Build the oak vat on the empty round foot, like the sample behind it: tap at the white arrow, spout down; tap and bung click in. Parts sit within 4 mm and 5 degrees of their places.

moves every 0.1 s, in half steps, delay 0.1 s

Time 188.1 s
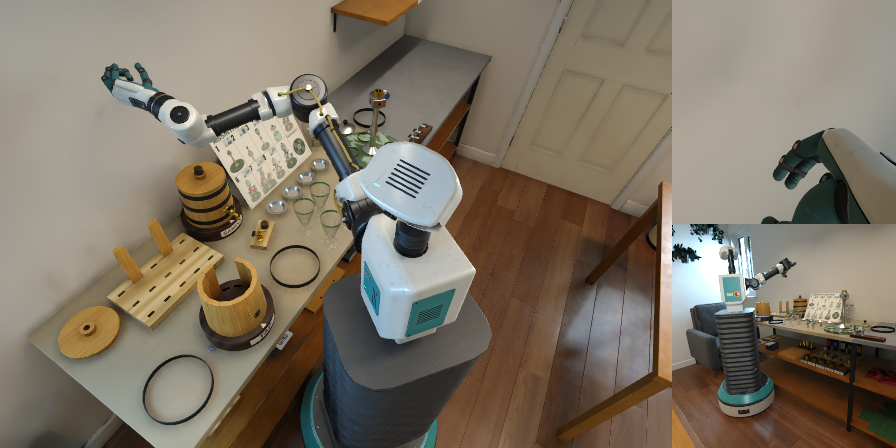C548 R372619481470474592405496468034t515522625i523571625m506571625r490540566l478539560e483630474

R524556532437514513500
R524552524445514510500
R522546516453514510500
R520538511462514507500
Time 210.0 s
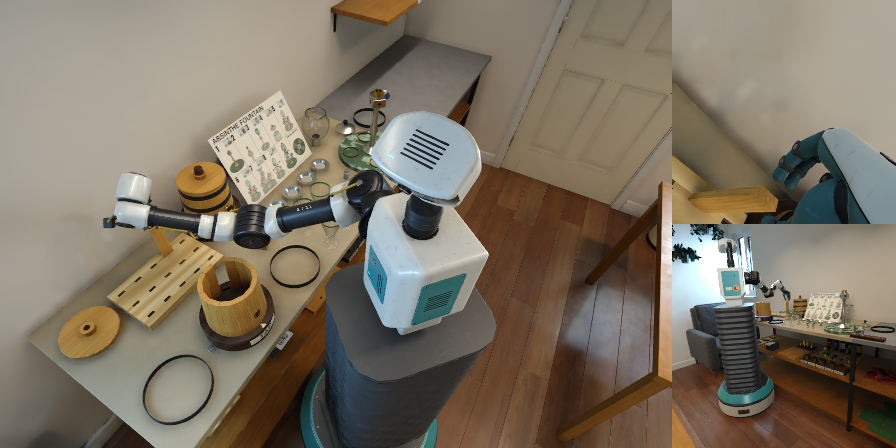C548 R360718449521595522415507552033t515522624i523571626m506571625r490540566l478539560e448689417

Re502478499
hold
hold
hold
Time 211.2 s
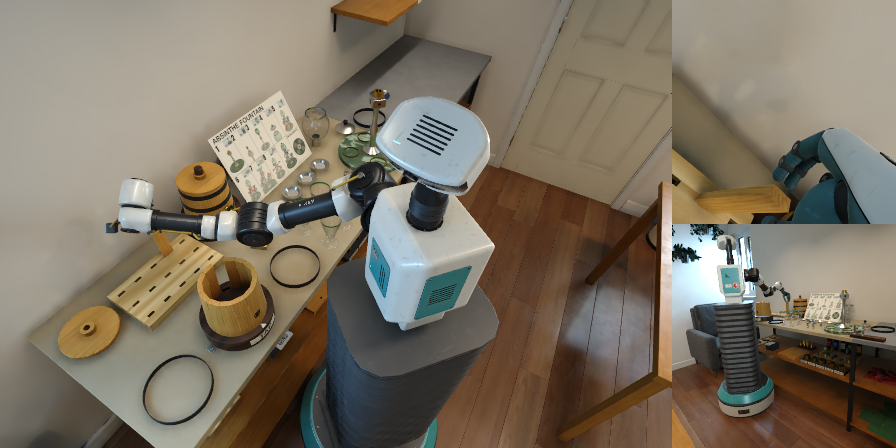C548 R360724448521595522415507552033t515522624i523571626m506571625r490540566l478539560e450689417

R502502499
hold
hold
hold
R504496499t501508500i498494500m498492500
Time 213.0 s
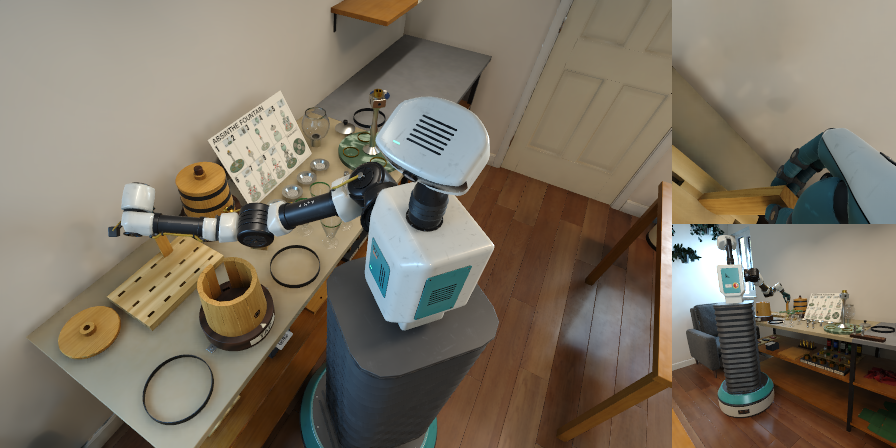C548 R360726448521595522415506552009t515534625i521559625m504559626r490540566l478539560e450690416

R503456497
R506440498500494500500
R511436495500484500500
R521444487500464500500
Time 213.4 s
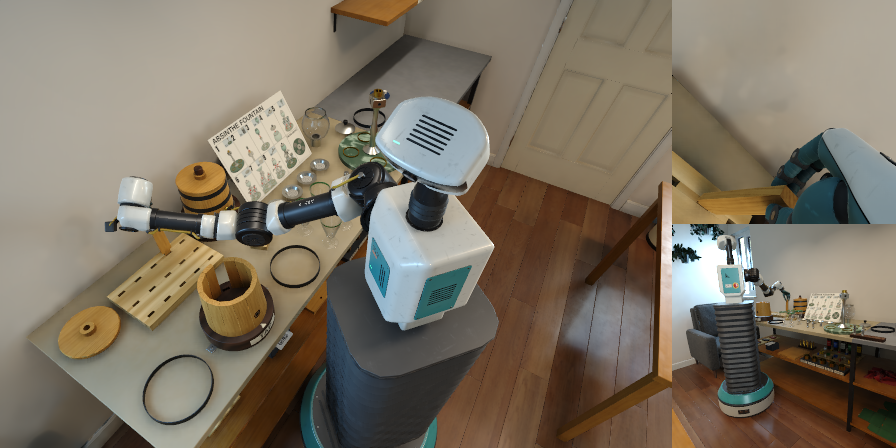C548 R360719448520595522414506551009t515534625i521559625m504559626r490540566l478539560e449688417

R532456480500448500500
R541468475500440500500
R546478472500438500500
R551488470499438498500
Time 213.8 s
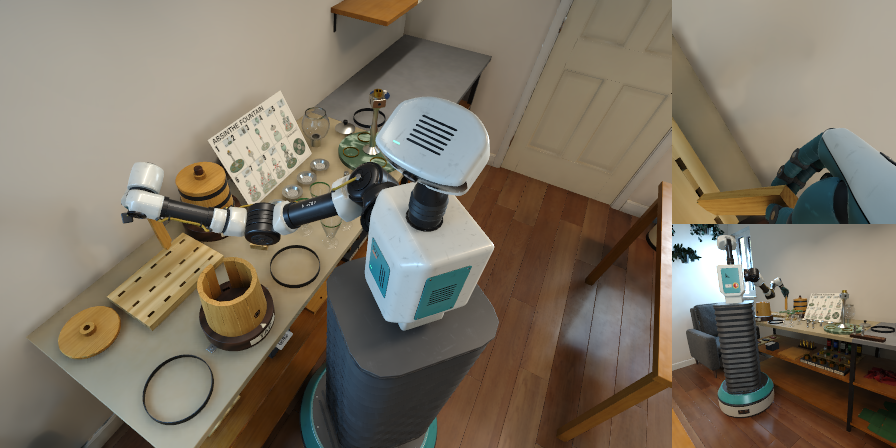C548 R366710444510595528401506516009t515534625i521559625m504559626r490540566l478539560e457698426

R551494470499438498500
R551496470500438500500
R551498470500438500500
R552498472498438499500
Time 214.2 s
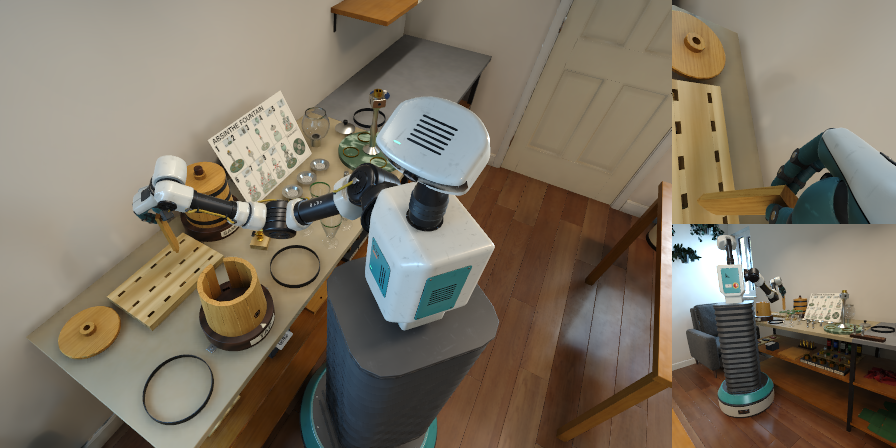C548 R375709438497595531404506473009t515534625i521559625m504559626r490540566l478539560e466704439

R552498472498438499500
R550496472498438499500
R550496472498438499500
R551496474498438499500
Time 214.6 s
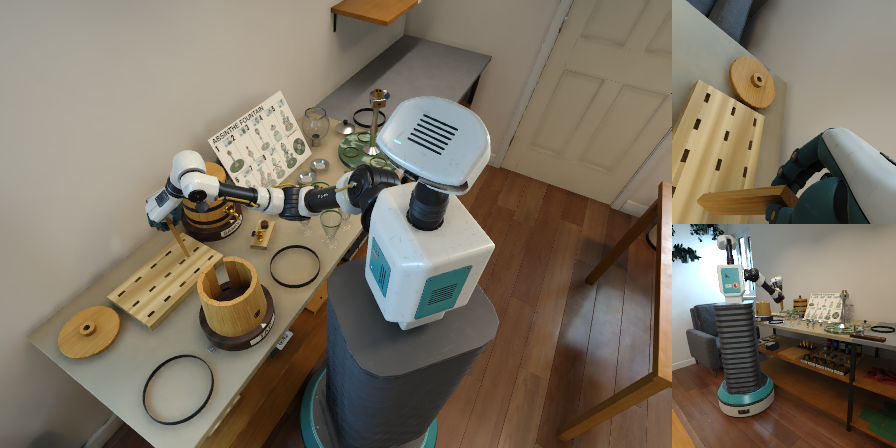C548 R385709433485595527425507434009t515534625i521559625m504559626r490540566l478539560e475700457

R551498474498438499500
R551496474498438499500
R549496475498440499500
R547496475500440500500
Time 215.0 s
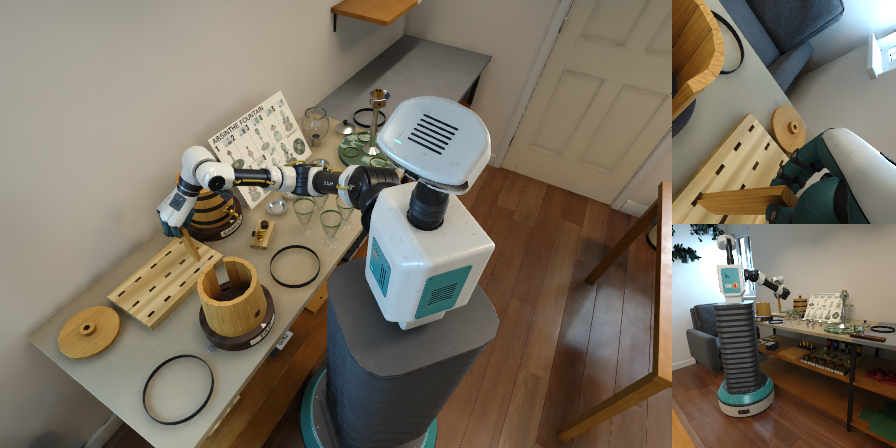C548 R393709428476595520456507411009t515534625i521559625m504559626r490540566l478539560e481692469

R547498475500440500500
R547498475498438499500
R547496477498438499500
R546496478499438498500
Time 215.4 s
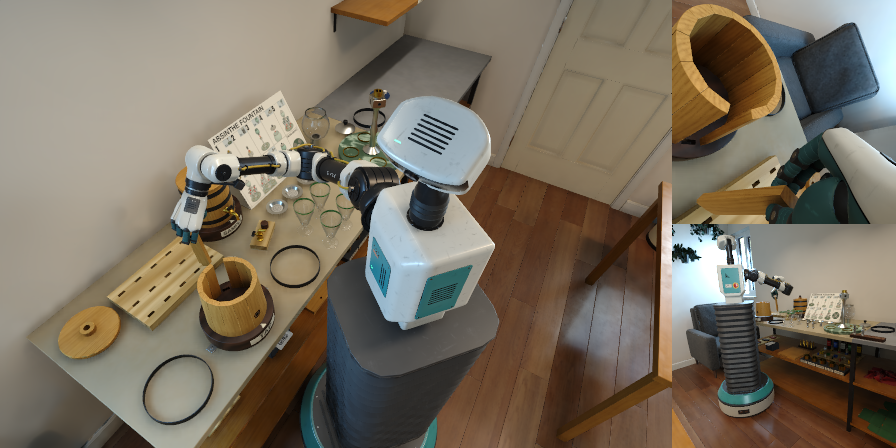C548 R404709422470595506503507400009t515534625i521559625m504559626r490540566l478539560e484682476

R544496478499440498500
R541496475499442498500
R537496476500448500500
R533496471500464500500
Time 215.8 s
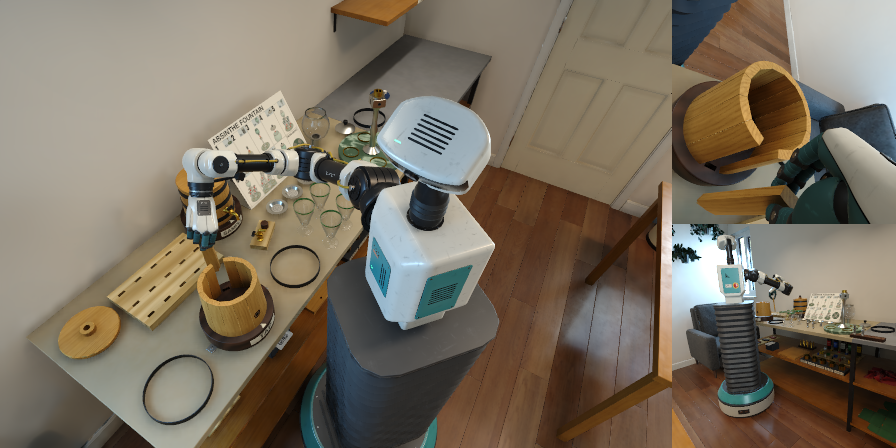C548 R412709418470595495539507408009t515534625i521559625m504559626r490540566l478539560e481684474

R527496471499484498500
R518498478499496498500
hold
hold
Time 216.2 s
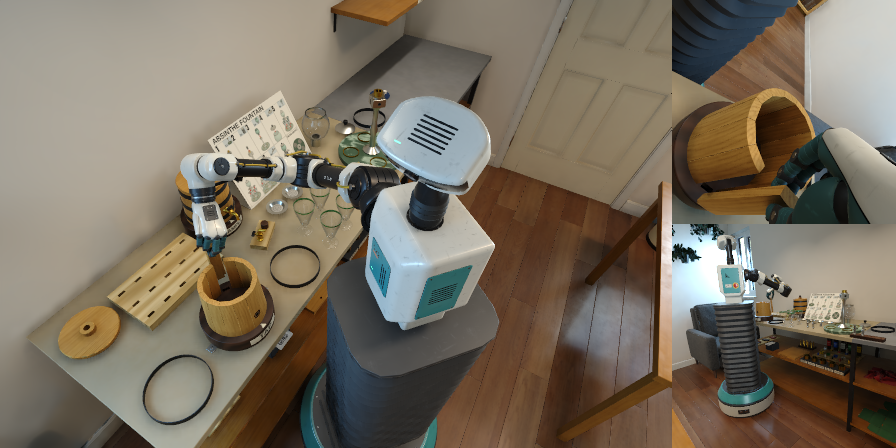C548 R417709413472595489554507416009t515534625i521559625m504559626r490540566l478539560e480688471

R500496500
hold
hold
hold
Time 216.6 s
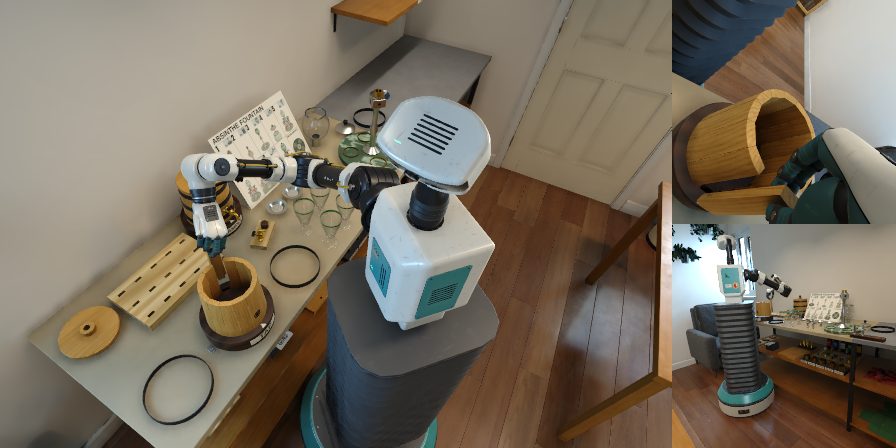C548 R417709413472595489554506416009t515534625i521559625m504559626r490540566l478539560e480688471

R499496496
hold
hold
hold
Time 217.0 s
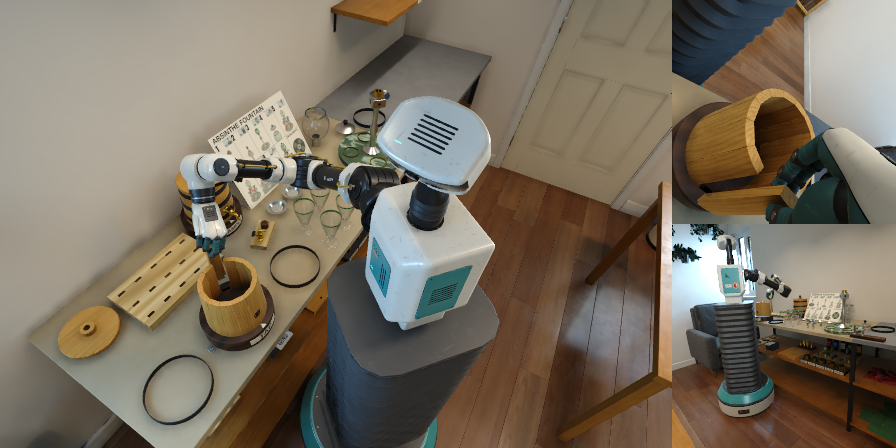C548 R417709413472595489554506416009t515534625i521559625m504559626r490540566l478539560e480688470

R503506497496500499500
R507514496491498497500
R510516491493498496500
R512512484495500497500
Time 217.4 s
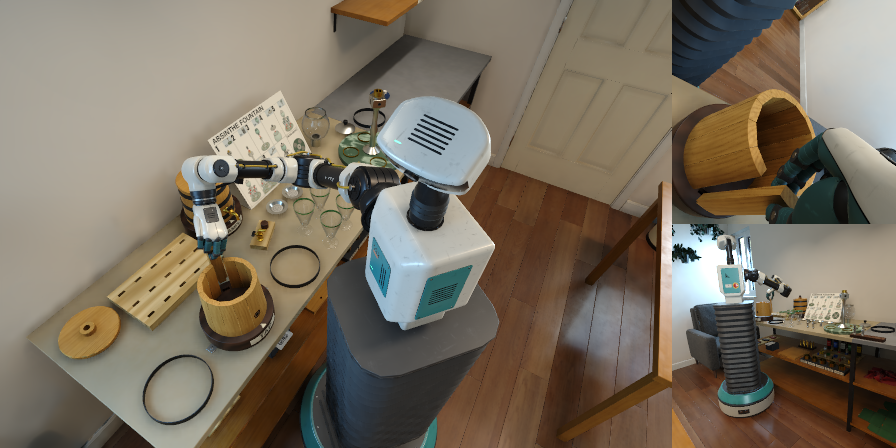C548 R418711412474595485555502416009t515534625i521559625m504559626r490540566l478539560e481688471

R511512482
R507512489
R503510495
R501510498
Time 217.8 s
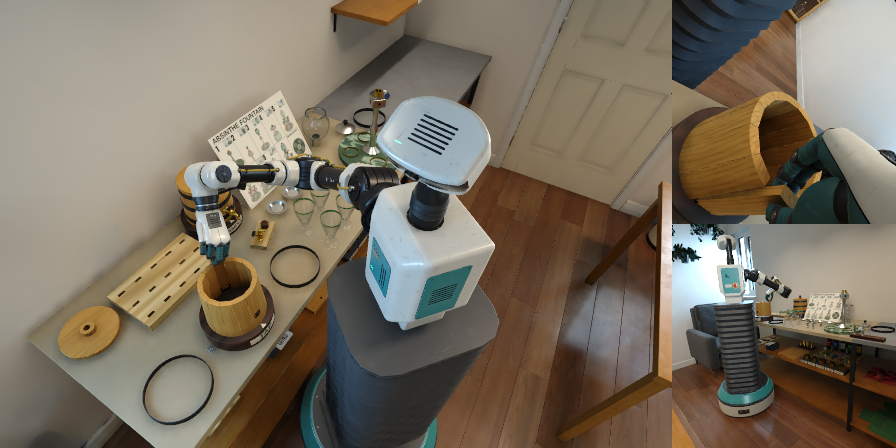C548 R419715410474595484554501416009t515534625i521559625m504559626r490540566l478539560e482690471

R501510498
R501510498
hold
hold
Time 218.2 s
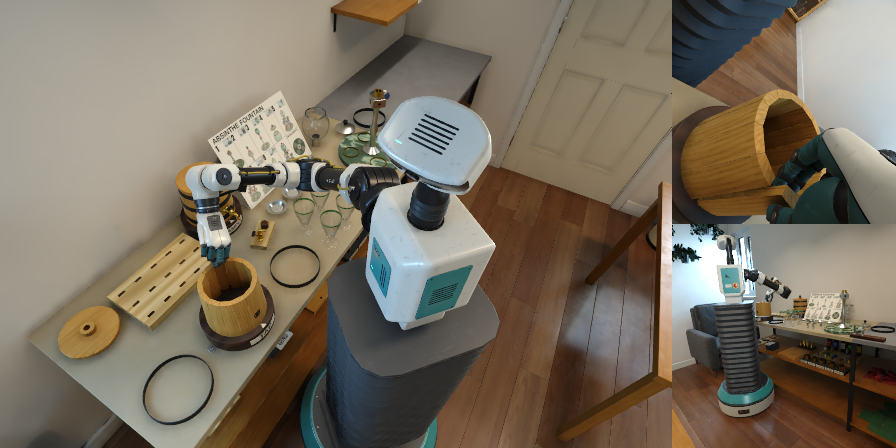C548 R419716410474595484554501416009t514534624i521559625m504559626r490540566l478539560e483691470

hold
R499488502
R497472505502500501500
R493462511506500505500
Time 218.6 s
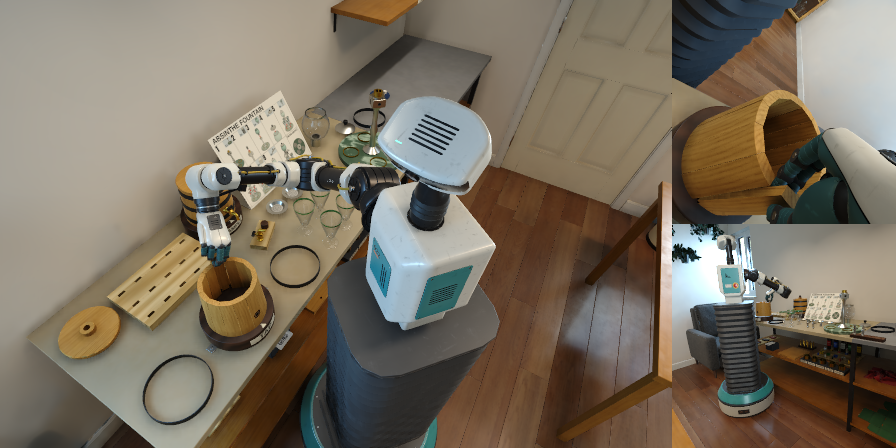C548 R419714411474595484554501416009t514534625i521559625m505559626r490540566l478539560e482690471

R490464516508500506500
R493476511
R497490503502500501500
hold
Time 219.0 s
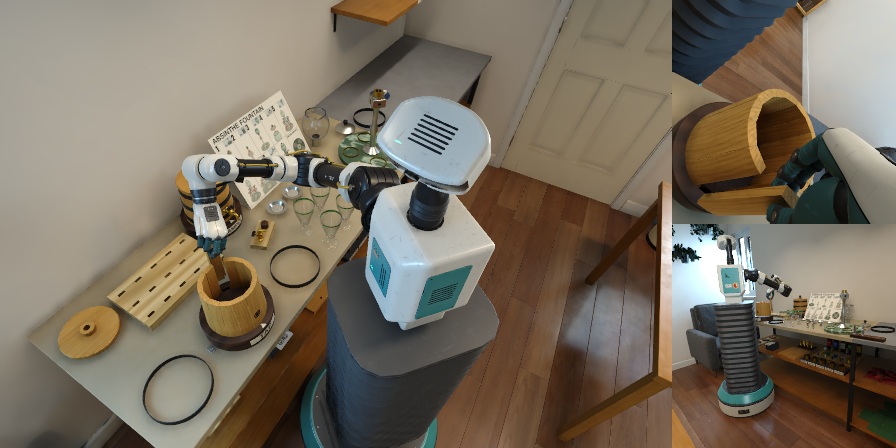C548 R417710413472595488554506416009t514534625i521559625m505559626r490540566l478539560e481687471

hold
R505504494498500499500
R507510489494500495500
R511514486493502496500
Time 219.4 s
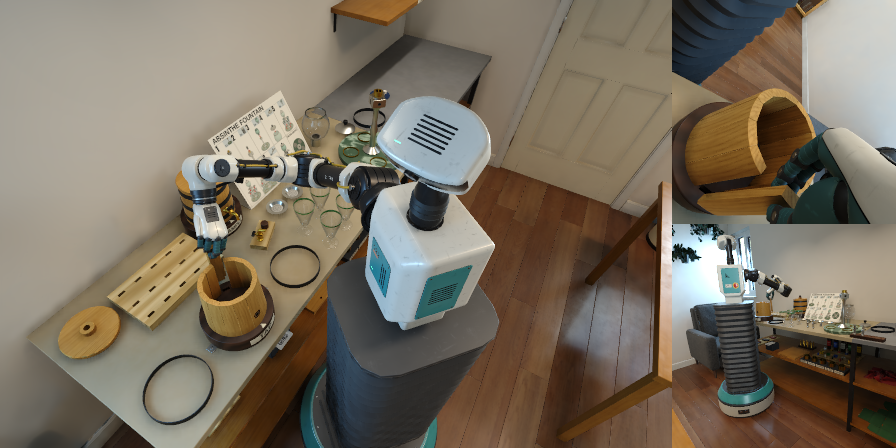C548 R418711412473595486554504416009t514534625i521559625m505559626r490540566l478539560e481688471

R511514482495500497500
R510512484498500499500
R507510488
R505510494
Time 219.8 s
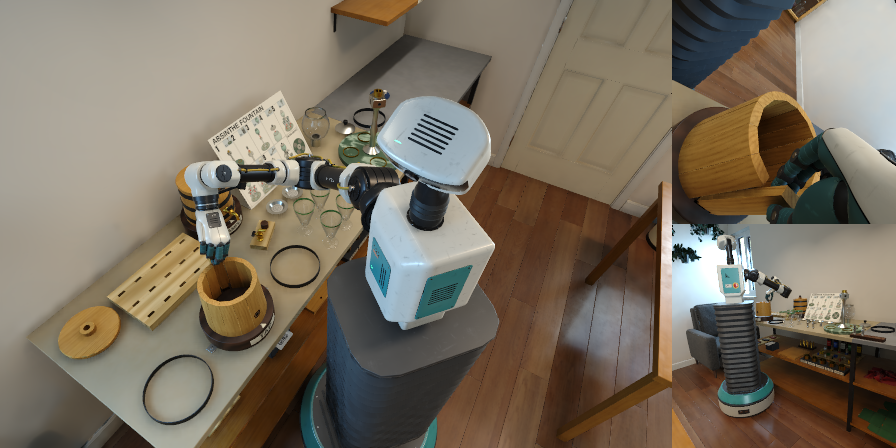C548 R419714410474595484554500416009t514534625i521559625m505559626r490540566l478539560e482690471

R503510497
R502510499
R499508498
R501504498
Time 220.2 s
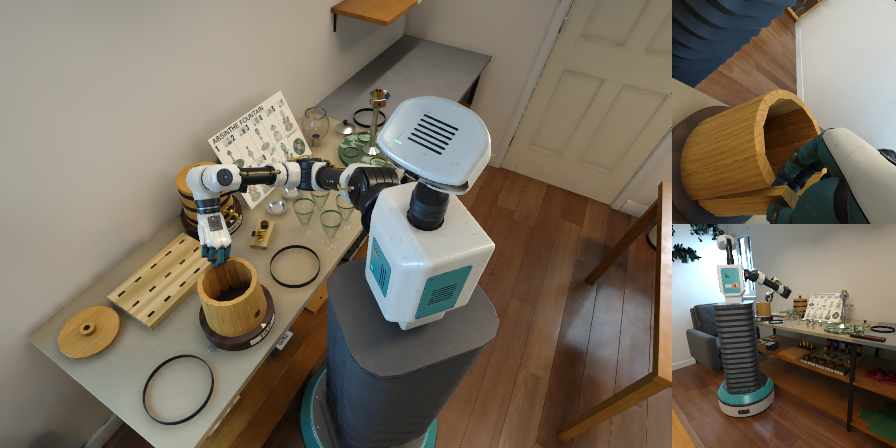C548 R420717410474595484554501416009t514534625i521559625m505559626r490540566l478539560e483691471

R501500498
hold
hold
R503504497502500501500
R503510495505500503500
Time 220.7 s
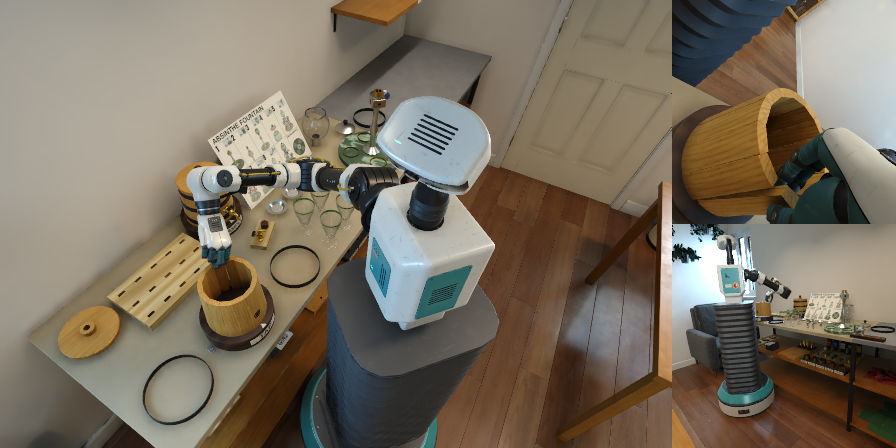C548 R419717410474595484554501416009t514534625i521559625m505559626r490540566l478539560e483692470

R504512493505500503500
R506510492505500503500
R505506494
hold
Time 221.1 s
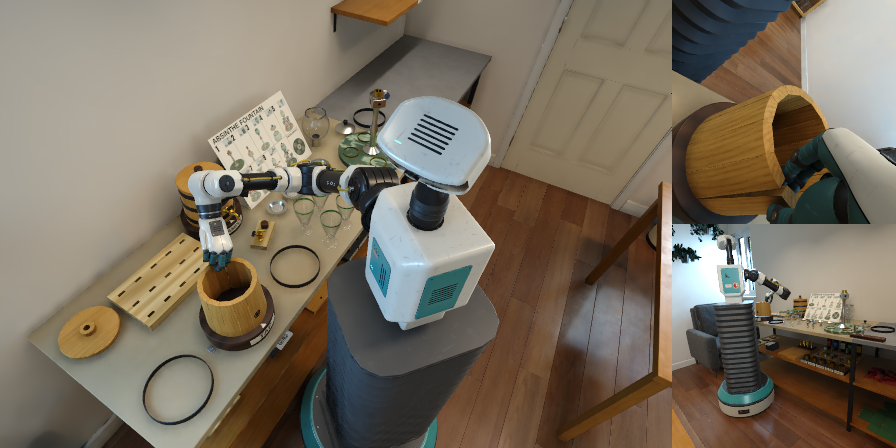C548 R420720409472595487554504416009t514534625i521559625m505559626r490540566l478539560e484695469

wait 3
R501498498
hold
hold
R501500498t500501500i500499500m500499500
Rt501500500i500499500m500499500
Rt500498500i500502500m500502500
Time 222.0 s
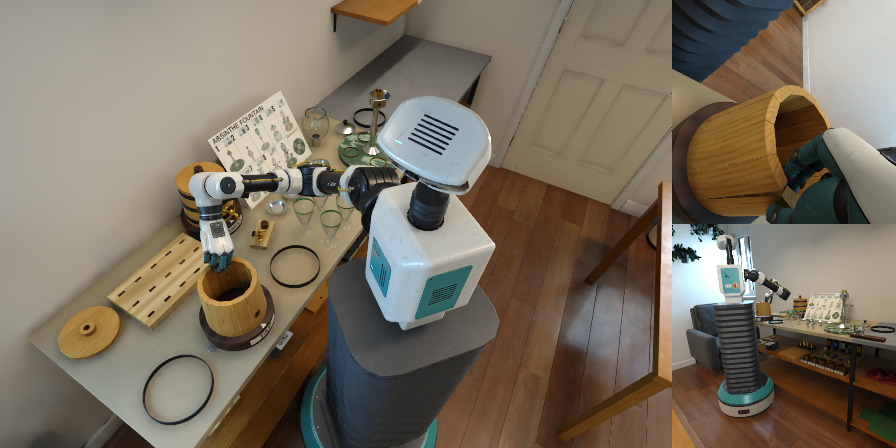C548 R420721409472595487554505416011t514533625i521559626m505559626r490540566l478539560e484695469

Rt500497500i499504500m500504500
Rt500495500i500507500m500507500
Ri502504500m501505500
R501496498i503502500
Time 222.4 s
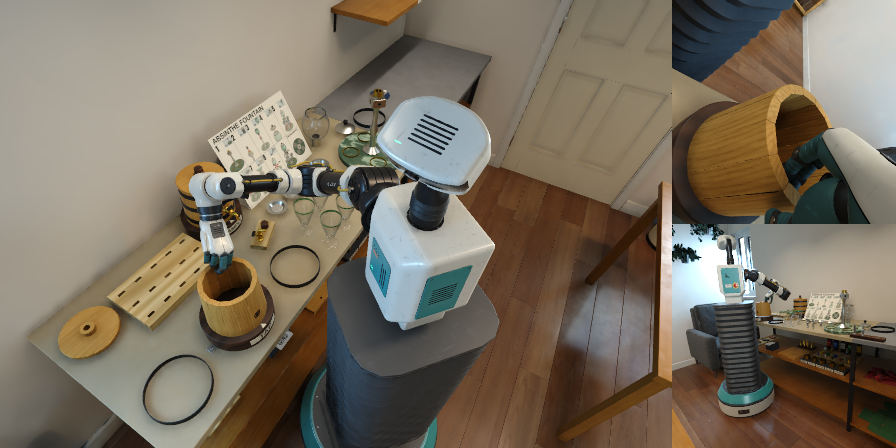C548 R420721409472595487554505416022t514528625i521565626m505565626r490540566l478539560e484695468

Rt501500500
R501486498
R501468498i501500500m501499500
R494452500498510501500
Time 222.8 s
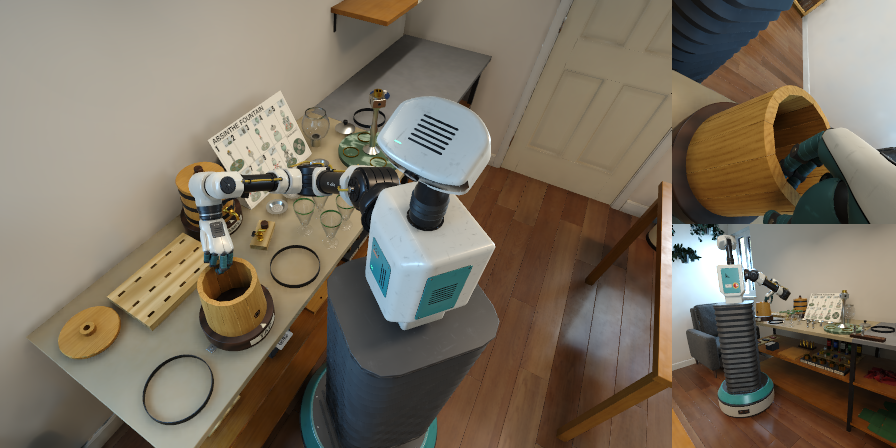C548 R420719409472595487554504416022t515528625i523565626m506566626r490540566l478539560e484695469

R481444499496524499500
R470450499493538496500
R462464499488548495500
R458480500488554495500
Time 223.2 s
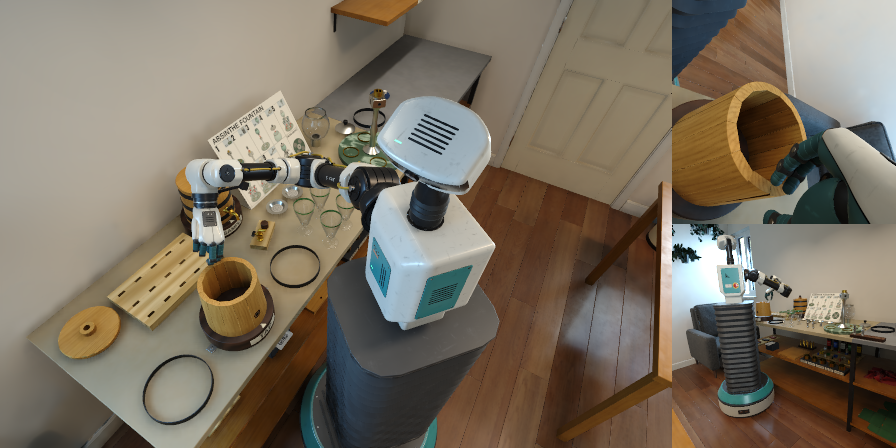C548 R416710409472595489537500407022t515528625i524565626m506565626r490540566l478539560e482688472

R459486502489554497500
R464486498491548497500
R472488498493536498500
R482492497496522499500
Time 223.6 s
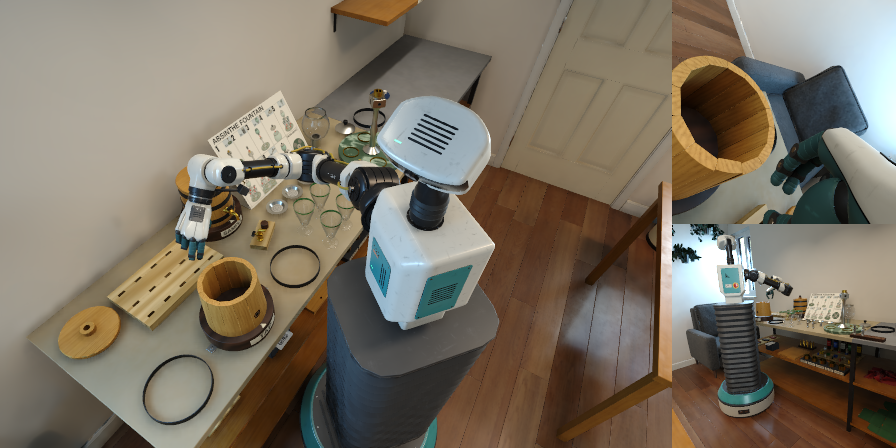C548 R407707409472596493499492400022t515528625i524565626m506565626r490540566l478539560e484686474

R491496498498510501500
hold
hold
hold
B497502503
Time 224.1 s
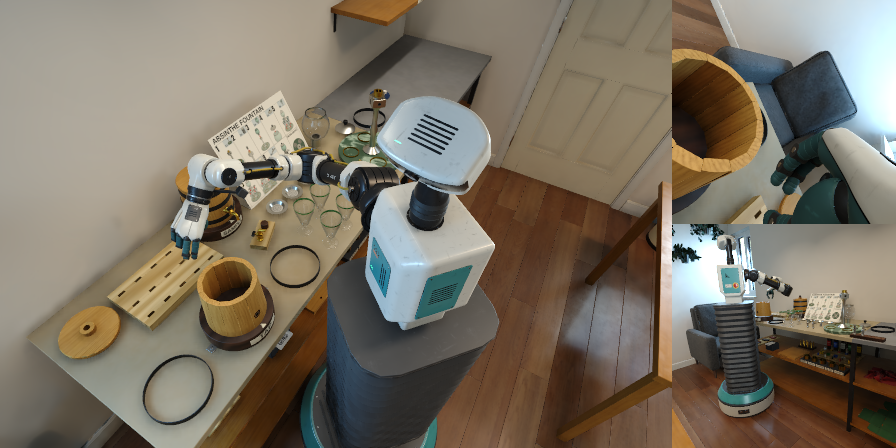C548 R406707410471596493495491401022t515528625i524565626m506565626r490540566l478539560e484686474

B490507511
B479514523
B468521535
B458527546
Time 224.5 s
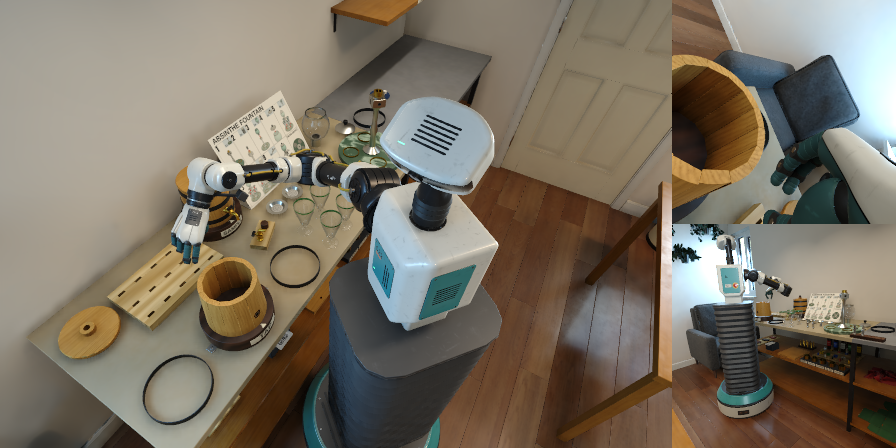C548 R409707402472596491499491400022t515528625i524565626m506565626r490540566l478539560e487686469

B452531552
B448533556
B449532556
B451531554
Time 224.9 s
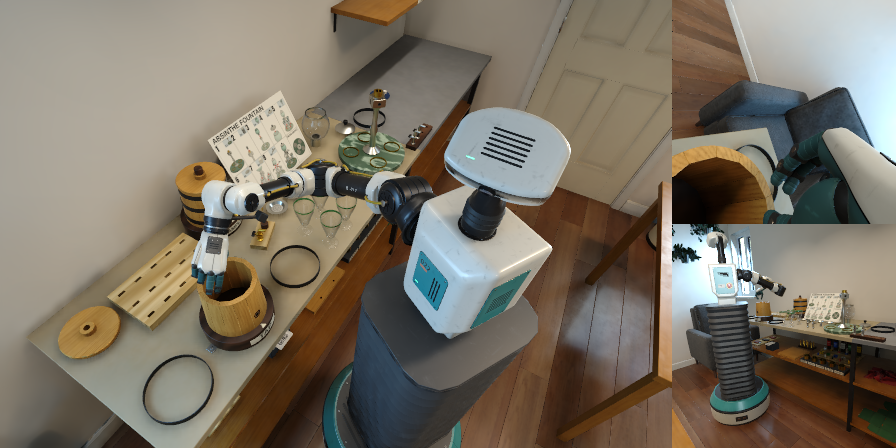C548 R428706380473595488512491401022t515528625i524565626m506565626r490540566l478539560e493685458

B456528548
B464523539
B474517529
B487509515
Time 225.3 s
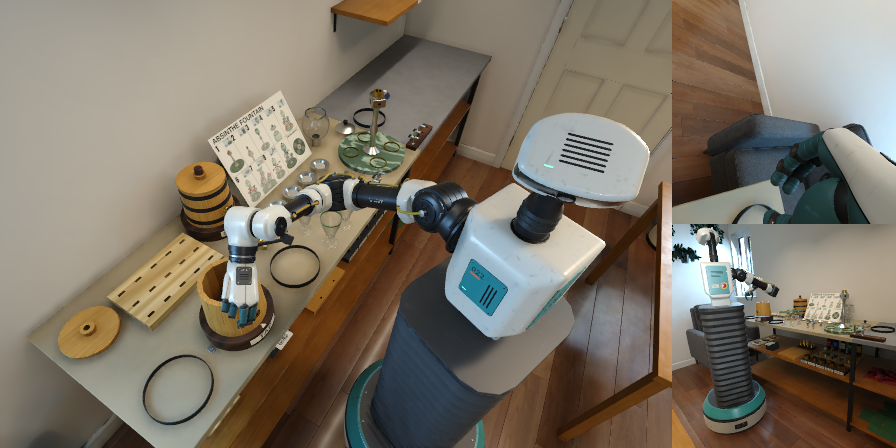C548 R449706360474595484526491404022t515528625i524565626m506565626r490540566l478539560e502686445

hold
hold
hold
hold
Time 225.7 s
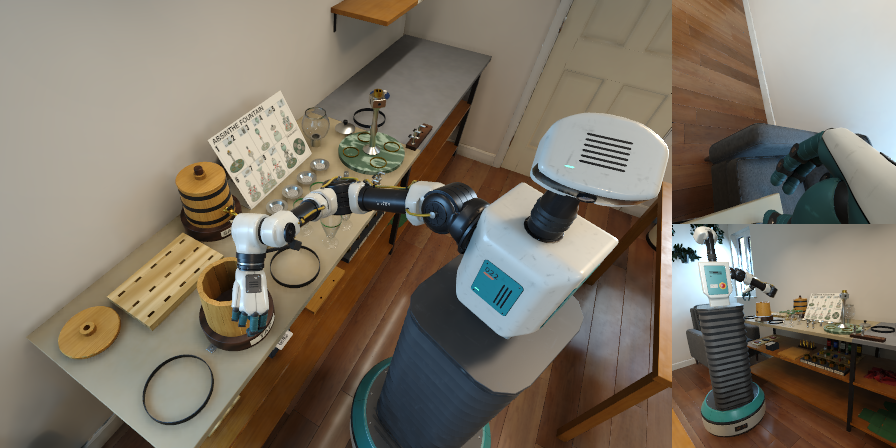C548 R452707356475595484528491405022t515528625i524565626m506565626r490540566l478539560e504686443

hold
hold
hold
hold
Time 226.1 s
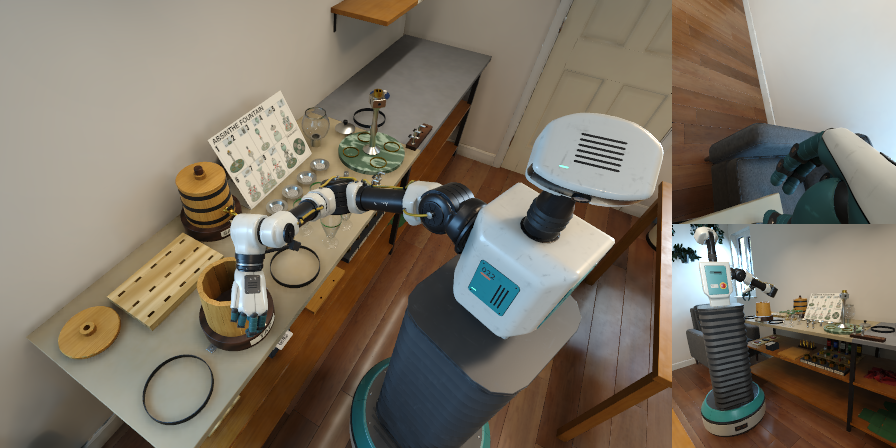C548 R453707356475595484528491405022t515528625i524565626m506565626r490540566l478539560e504686443

hold
R493508496498510499500
R485518492497524497500
R474530489494538493500
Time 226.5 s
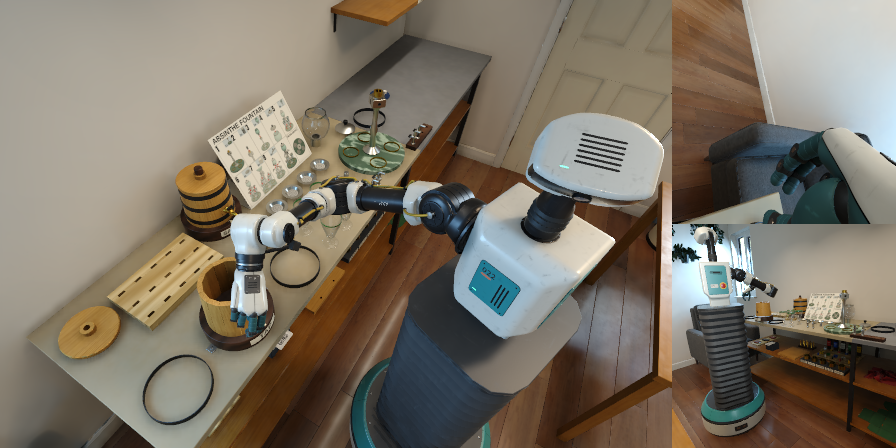C548 R451708356475595484524490403022t515528625i524565626m506565626r490540566l478539560e505688443

R466538485491546492500
R460546485491552492500
R458546486491554492500
R458546486491556492500
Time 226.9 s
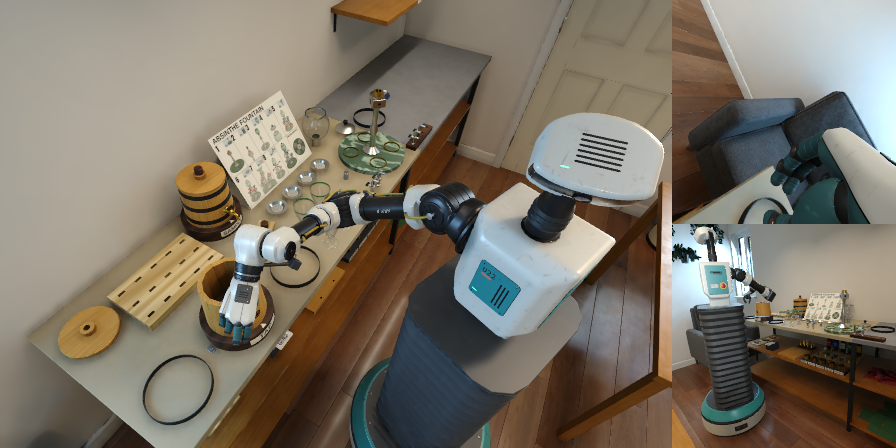C548 R444717353476596487491484402022t515528625i524565626m506565626r490540566l478539560e510701435

R458546486492556494500
R458546486492556494500
R458546486491556492500
R458546486491556492500
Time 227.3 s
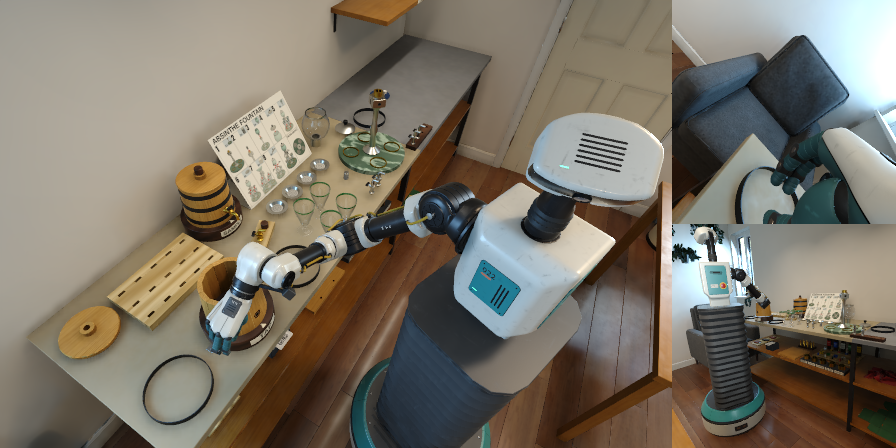C548 R435727351477597490453480414022t515528625i524565626m506565626r490540566l478539560e516715420

R458548486492556494500
R459546487492554494500
R461546487492554494500
R463544488492550494500
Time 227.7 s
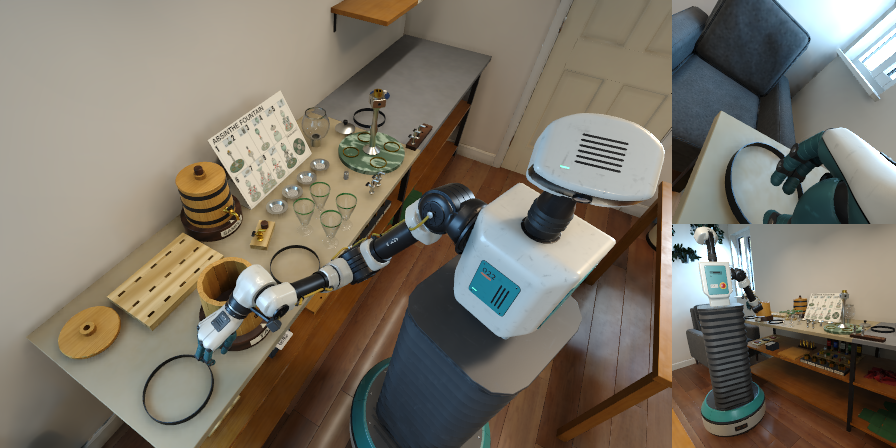C548 R426737349480598492423479440022t515528625i524565626m506565626r490540566l478539560e520721403

R467544489494544493500
R477540492495532497500
R486534494498520499500
R495520497
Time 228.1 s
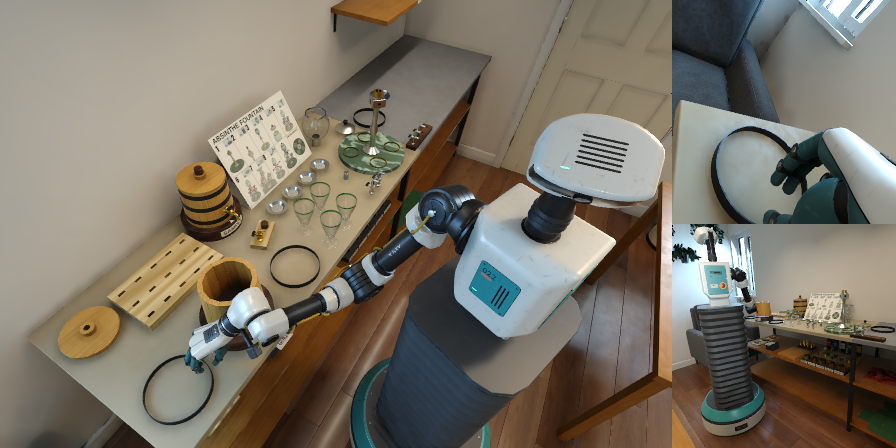C548 R420746347481598493409480464022t515528625i524565626m506565626r490540566l478539560e521722393

hold
hold
hold
hold
hold
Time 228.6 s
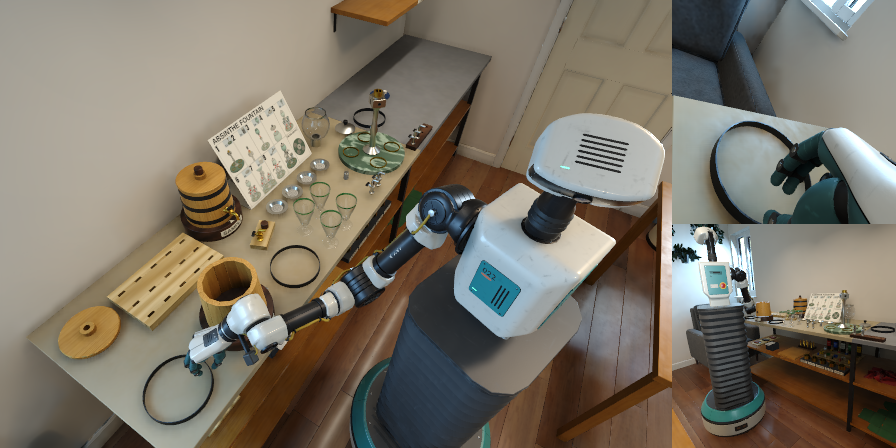C548 R419748346481598493408480466022t515528625i524565626m506565626r490540566l478539560e521722392

hold
R504494501
hold
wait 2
R502518499
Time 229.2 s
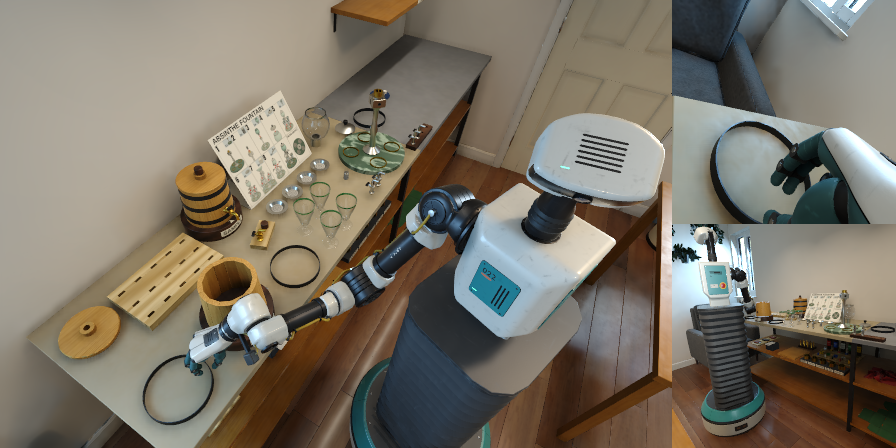C548 R420748347481598493408480466022t515528625i524565626m506565626r490540566l478539560e521722393

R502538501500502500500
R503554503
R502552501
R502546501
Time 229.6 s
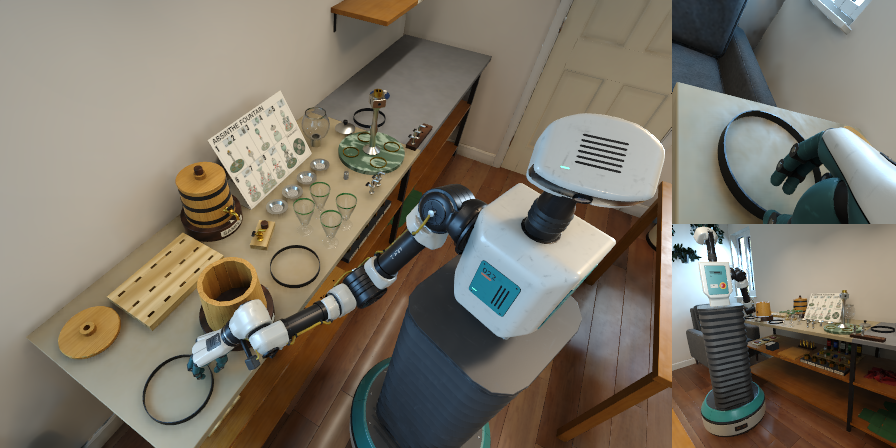C548 R419757347482598493408481466022t515528625i524565626m506565626r490540566l478539560e522723392

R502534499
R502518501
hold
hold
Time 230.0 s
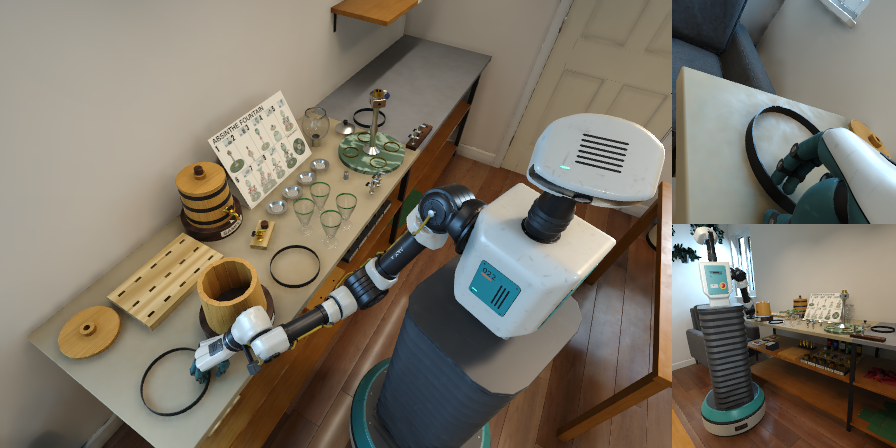C548 R419763347481598493408480466021t515529625i524566626m506565626r490540566l478539560e523723392

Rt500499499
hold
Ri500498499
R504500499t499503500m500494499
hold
